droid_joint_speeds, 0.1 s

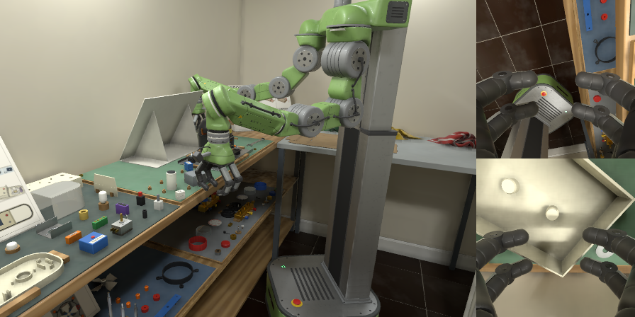R joints 32 41 21 42 132 131 38, 577 -507 869, 0 0 -100, 47 89 0, 52, tips 18 -34 135, 18 34 136, -18 35 136, -18 -34 135. L joints 26 -5 77 37 127 141 -125, 496 389 884, 1 -2 -100, 71 -71 2, 35, tips 18 26 131, 18 -25 131, -18 -26 131, -18 25 130. Torso joints 668. Base. Camera 525 1252 1248, -10 -95 -29, -100 9 2

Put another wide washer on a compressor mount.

[0.01, -0.08, 0.12, -0.02, -0.06, 0.09, -0.37, 0.37, 0.000, -0.049, 0.001, 0.000, 0.080, 0.011, 0.000, 0.080, 0.011, 0.000, -0.087, 0.018, -0.01, 0.01, 0.00, -0.01, -0.01, 0.00, 0.01, 0.72, 0.000, 0.000, 0.000, 0.000, 0.000, 0.000, 0.000, 0.000, 0.000, 0.000, 0.000, 0.000, -0.001, 0.000, 0.000, 0.00]
